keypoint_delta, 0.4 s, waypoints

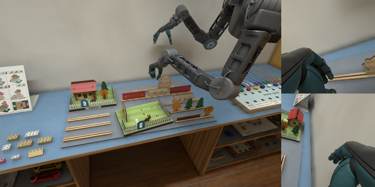R 160 348 1154, 0 100 0, -96 0 26, 96, tips 15 -12 123, 21 106 124, 4 106 125, -13 107 122. L 103 527 965, -3 100 3, 65 4 -76, 20, tips 15 -29 124, 23 -64 125, 6 -64 125, -10 -40 67. Base. Camera 705, 0 57 82, 100 0 0

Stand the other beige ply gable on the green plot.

R500500500 L585528608490498480520501506t500500500i500500500m500500500r500500500 B500500500
